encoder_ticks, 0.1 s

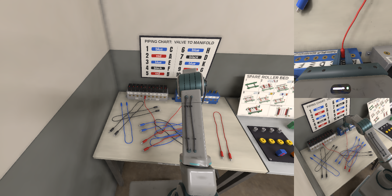R joints 3 55 -20 70 24 48 -22, 724 -157 51, 19 -2 -98, 10 99 0, 12. Torso joints 508. Base. Camera 8 148 706, 75 -2 -66, -2 -100 0
2080,2675,1820,2846,2322,2592,1795,12,508,0,0,2048

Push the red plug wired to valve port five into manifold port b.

2080,2675,1819,2847,2319,2598,1796,27,508,0,0,2048
